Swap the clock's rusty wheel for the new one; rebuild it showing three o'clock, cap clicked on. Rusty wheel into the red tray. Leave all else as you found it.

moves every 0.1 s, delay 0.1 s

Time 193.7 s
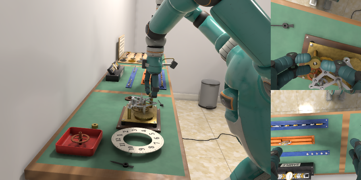C517 R531533558500600500493500400126t500425646i512574647m488574647e589503597 L519568465500600500510500401014t500516630i512485630m488485630e540481400

L500501500500518500500i500502500m500499500
L500501500500529500500t500499499i500501499m500501499e496506497
L499501500500543500500t500496497i500502498m500502498
L499500500500553500500t500495497
L499500500500557501500t500496498m500503498
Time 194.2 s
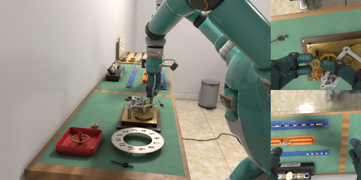C517 R531533558500600500493500400126t500425646i512574647m488574647e589503597 L519568465500600500464500407013t500516629i512487630m488487630e538484398

L499500500500558501500t500496498i500503498m500504498
L500500501500558500500e493512495
L500500501500557500500t500496499i500504498m500505498
L500500501500558501500
L500500501501558501500
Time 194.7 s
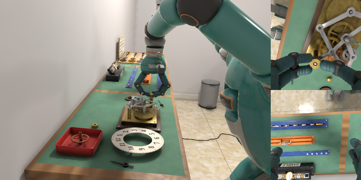C517 R531533558500600500493500400126t500425646i512574647m488574647e589503597 L518568465500600500401500488012t500515629i512487630m488487630e533492395

L500500501500558500500e495510496
L500500501500559500500
L501500501500559501500
L501500500501558501500
L501500500500558500500e496509499
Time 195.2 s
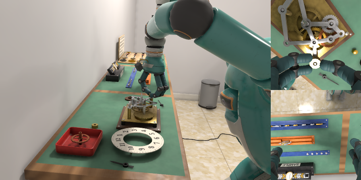C517 R531533558499600500493500400126t500425646i512574647m488574647e589503597 L518568466500600500445500583012t500515629i512486631m488487631e530499393

L501500500500559500500
L501500500501559501500
L501500500501559501500e496511498
L501500500500558500500
L501500500500557500500
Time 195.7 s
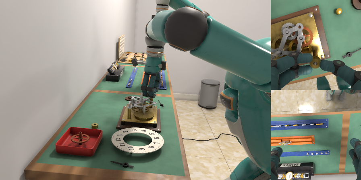C517 R531533558500600500493500400126t500425646i512574647m488574647e589503597 L519568466500600500550500586012t500515629i512486631m488487631e527505391

L501500500500558501500e497509499
L501500500501559501500
L501500499500558500500e498507498
L501500499500559500500
L501501499500558500500
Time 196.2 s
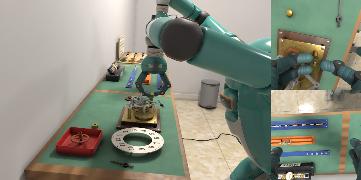C517 R531533558500600500493500400126t500425646i512574647m488574647e589503597 L519568465500600500600500494012t500515629i512486631m488487631e526511391

L500501499501558500500e498508499
L500500499501559501500
L500500499500556501500
L500500500500543500500
L500500500500528500500
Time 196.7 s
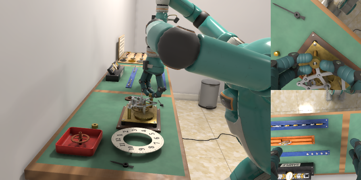C517 R531533558500600500493500400126t500425646i512574647m488574647e589503597 L519568465500600500541500409012t500515629i512486631m488486631e524516391

L501500500500515500500
hold
hold
L501500500500498500500t500498499m500504498
L501500500500494500500t500499499i500501499m500501499
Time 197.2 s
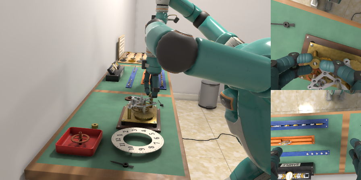C517 R531533558500600500493500400126t500425646i512574647m488574647e589503597 L519568465500600500515500401012t500515629i512487631m488486631e524517391

L501500500500484500500t500501500i500499500m500499500
L501500500500473500500t500502500i500497500m500498500e502493499
L501500500499460500500t500503500i500496500m500497500
L500500500499450499500t500503500
L500500500500446499500i500498500m500498500e502492501
